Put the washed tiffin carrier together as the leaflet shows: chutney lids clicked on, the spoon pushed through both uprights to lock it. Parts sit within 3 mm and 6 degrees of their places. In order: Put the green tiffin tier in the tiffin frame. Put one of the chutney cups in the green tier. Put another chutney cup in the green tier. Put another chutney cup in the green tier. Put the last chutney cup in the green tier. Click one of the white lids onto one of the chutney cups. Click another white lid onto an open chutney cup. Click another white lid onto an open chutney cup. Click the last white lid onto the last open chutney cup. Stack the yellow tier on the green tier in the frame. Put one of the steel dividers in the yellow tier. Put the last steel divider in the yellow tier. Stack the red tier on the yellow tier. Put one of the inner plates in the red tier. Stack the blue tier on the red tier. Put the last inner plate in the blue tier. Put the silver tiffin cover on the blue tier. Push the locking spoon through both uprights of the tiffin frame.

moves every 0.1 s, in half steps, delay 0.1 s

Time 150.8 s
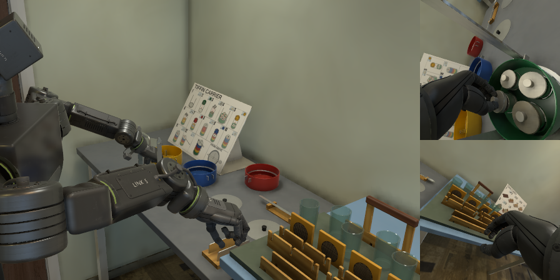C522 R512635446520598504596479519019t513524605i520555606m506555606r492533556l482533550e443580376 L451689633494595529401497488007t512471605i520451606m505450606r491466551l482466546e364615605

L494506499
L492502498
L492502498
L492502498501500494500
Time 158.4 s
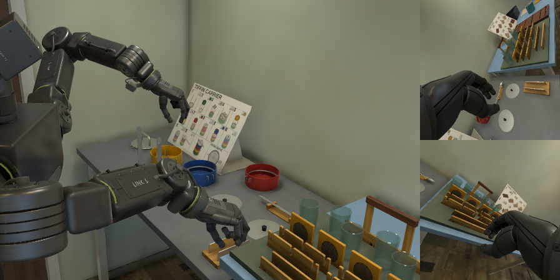C522 R512635446520598504596479519019t513524605i520555606m506555606r492533556l482533550e443580376 L479611556514599506401514511018t512476605i519445606m505445606r491466556l482467550e387569603

L553526380491508495500
L553526380491508495500
L553526380490508497500e619454430
L552526382490510497500e623488444
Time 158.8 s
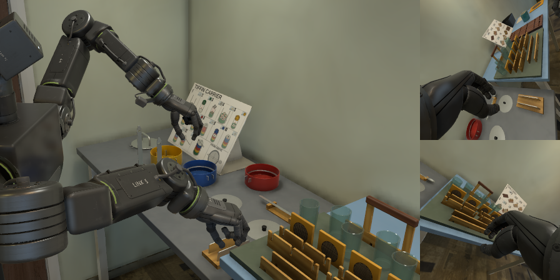C522 R512635446520598504596479519019t513524605i520555606m506555606r492533556l482533550e443580376 L489616536516599503402515514018t512476605i519445606m505445606r491466556l482467550e407555593

L546524397490508497500e614514462
L534518421493506496500e591526474
L522510450495504497500e561524487
L510504475e531518495
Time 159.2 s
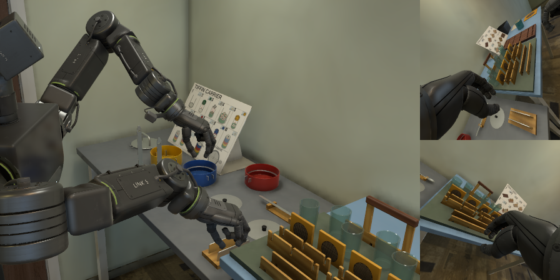C522 R513635446520598504596479519019t513524605i520555606m506555606r492533556l482533550e443580376 L497620518516599498403516518018t512476605i519445606m505445606r491466556l482467550e426554584

hold
hold
L498498499
hold
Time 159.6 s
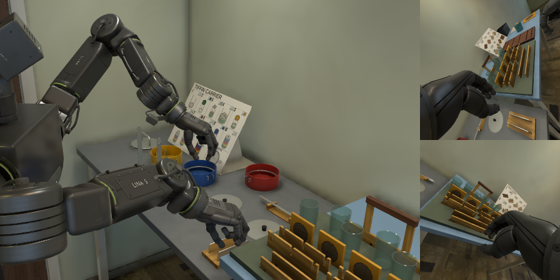C522 R512635446520598504596479519019t513524605i520555606m506555606r492533556l482533550e442580376 L497620516517599497403517518018t512476605i519445606m505445606r491466556l482467550e430556584

L499498502
L503500515499498497500
L507504539499496497500
L514510571499494495500e481540549
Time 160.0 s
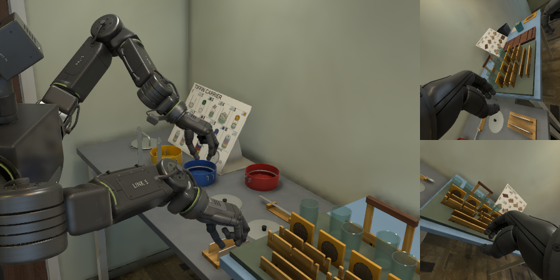C522 R512635445520598504596479519019t513524605i520555606m506555606r492533556l482533550e443580376 L498620518518598497403518518018t512476605i519445606m505445606r491466556l482467550e430556584

L518518601500490493500e467560569
L515534626502488492500e455584582
L508554641502486492500e444604585
L497574649504486493500e433624584
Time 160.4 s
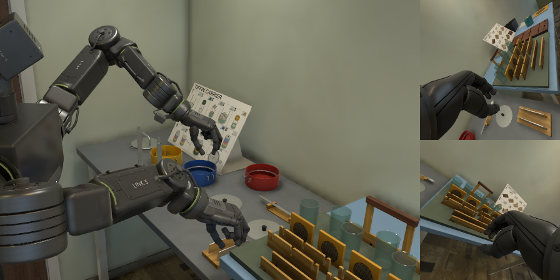C522 R512635446520598504596479519019t513524605i520555606m506555606r492533556l482533550e443580376 L501624535522598498403522512018t512476605i519445606m505445606r491466556l482467550e424566595

L484596643505484496500e425642577
L470616628503486499500
L457632602502488501500
L448640574502492504500
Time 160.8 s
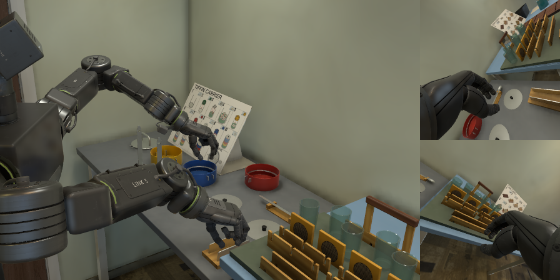C522 R512635446520598504596479520019t513524605i520555606m506555606r492533556l482533550e443580376 L499641560524597500403524505018t512476605i519445606m505445606r491466556l482467550e411590609

L444638544501494505500e426656501
L446628517e434642487
L450610494499500506500e444624477
L457588482e458598473
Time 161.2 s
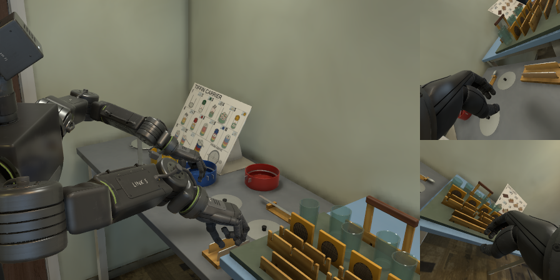C522 R512635446520598504596479519019t513524605i520555606m506555606r492533556l482533550e443580376 L490665568522598501402522501018t512476605i519445606m505445606r491466556l482467550e397618611

L467564481498502503500e468574475
L480540484e481548482
L489518491e492522491
Le498508496
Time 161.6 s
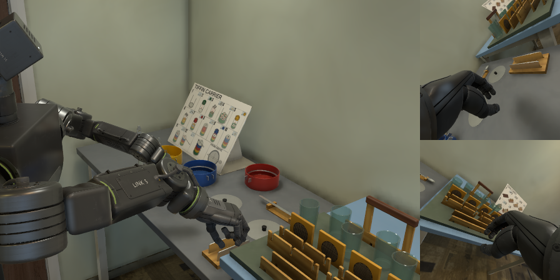C522 R512635446520598504596479519019t513524605i520555606m506555606r492533556l482533550e443580376 L485676565520598500402520502018t512476605i519445606m505445606r491466556l482467550e390633607

hold
hold
Lm500500499
Lt500503501i501496501m500498500
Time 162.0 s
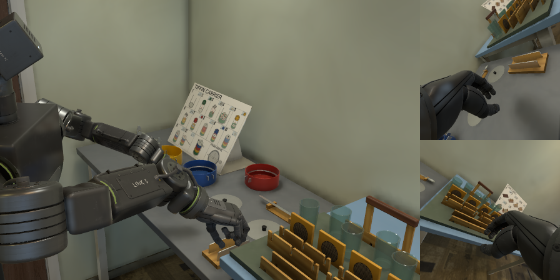C522 R512635446520598504596479519019t513524605i520555606m506555606r492533556l482533550e443580376 L485677565519598500402519502018t512476605i519445606m505445606r491466556l482467550e390634606

Lt500513502i500485502m500490501r500503508l500500502
Lt500525501i499474501m500478502r499492532l501501519
Lt500530498i498472498m499474501r498468545l498483538
Lt500523497i498480497m498475499r498446537l493455536
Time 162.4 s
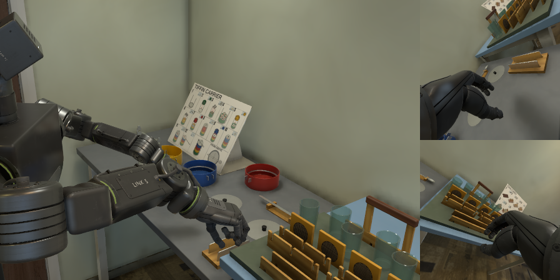C522 R512635446520598504596479519019t513524605i520555606m506555606r492533556l482533550e443580376 L485677565519598500402519502052t512493607i519425608m505431607r491467576l483469561e390634606

Lm499484498l493449519
Lm499492498l496461499
Lr500487498l500484495
L499496502t500495501i500501500m500501499r500498499l501506502
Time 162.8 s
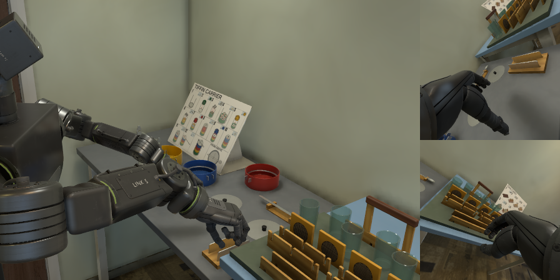C522 R512635446520598504596479519019t513524605i520555606m506555606r492533556l482533550e443580376 L485677565519598500402519502081t512510603i518413605m503411606r489416603l476417589e390634606

L503480515500498500500t500489501i500507500m500507500r500506499l501511504
L507458536500496500500t500485501i500511500m500512500r500511500l500509503
L508436562500494500500t500488500m500513500r500511500l500508501
L508422581501492498500t500489500i500509499m500512500r500511500l500511500
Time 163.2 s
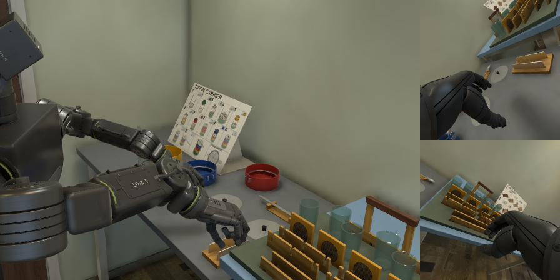C522 R512635446520598504596479519019t513524605i520555606m506555606r492533556l482533550e443580376 L486672569519598500402519501064t512498605i518423606m503419605r489421602l477426592e389632607

L503420594501490498500t500488500i500511500m500512500r500511500l500511500
L497424605501490498500t500488500i500512500m500512500r500511500l500504500
L489436611501490498500t500491500i500511500m500512500r500510500l500503500
L483446617501490498500t500497500i500502500m500501500r500505500l500499500
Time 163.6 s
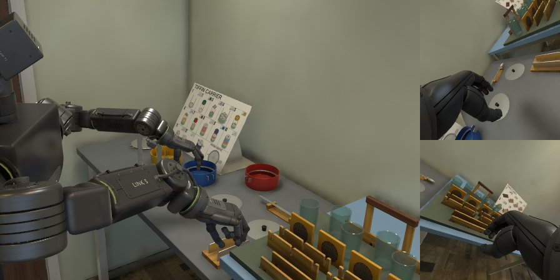C522 R512635446520598504596479519019t513524605i520555606m506555606r492533556l482533550e443580376 L487659585520598501402520496037t512484605i518435605m503434605r489434603l477437592e384629607

L475460619501488498500t500501500i500501500m500501500l500501500
L468472623501486498500t500500499i500501500m500501500r500502500l500501500
L461484623501486498500t500496499i500504500m500504500
L457492623502488501500t500498500i500503500m500504500
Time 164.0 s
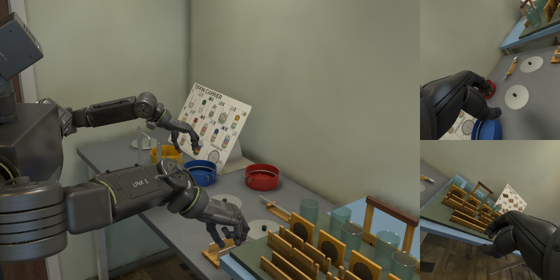C522 R512635446520598504596479519019t513524605i520555606m506555606r492533556l482533550e443580376 L483652606521598502403522489032t512483604i518438605m503437605r489439603l477438592e378632605

L452496623502490501500t500497500m500501500e479506492
L452498623503490499500t500501501m500501500e484500495
L452500623501490498500
L453500621501488498500t500501500
